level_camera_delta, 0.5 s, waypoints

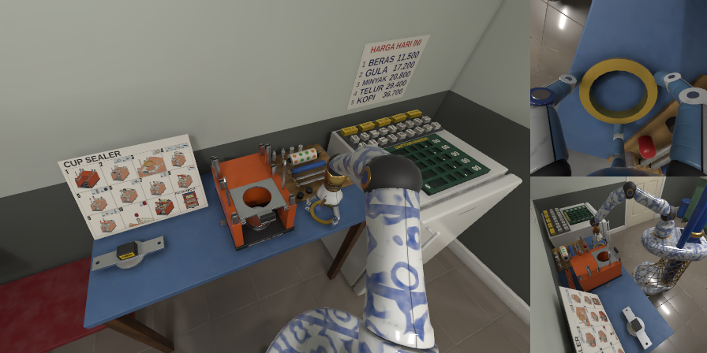R 236 762 538, 0 100 0, -38 0 92, 108, tips 0 -63 147, 54 31 147, -53 31 147. Base. Camera 1540, 0 72 69, 100 0 0

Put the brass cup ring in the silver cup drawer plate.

R500459500500500500481t500518500i477487499m523487499
